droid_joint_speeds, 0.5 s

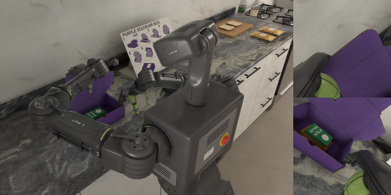R joints 57 35 -59 126 35 -104 70, 440 -110 996, 1 0 -100, 100 -3 1, 96, tips 15 -12 123, 21 106 124, 4 108 125, -12 107 122, -28 104 102. L joints 95 20 -89 95 38 -76 79, 608 14 1114, 36 -1 -93, -93 4 -36, 96, tips 15 12 123, 21 -106 124, 4 -106 125, -13 -107 122, -28 -104 102. Torso joints 463. Base. Camera -331 567 1759, 57 -59 -57, -72 -70 0

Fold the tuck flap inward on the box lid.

[0.00, 0.00, 0.00, 0.01, 0.00, 0.00, 0.00, 0.00, 0.000, 0.000, 0.000, 0.000, 0.000, 0.000, 0.000, 0.000, 0.000, 0.000, 0.000, 0.000, 0.000, 0.000, 0.000, -0.21, 0.01, -0.21, 0.07, -0.98, 0.08, 0.47, 0.00, 0.000, 0.000, 0.000, 0.000, 0.000, 0.000, 0.000, 0.000, 0.000, 0.000, 0.000, 0.000, 0.000, 0.000, 0.000, 0.000, 0.000, 0.000, 0.000]
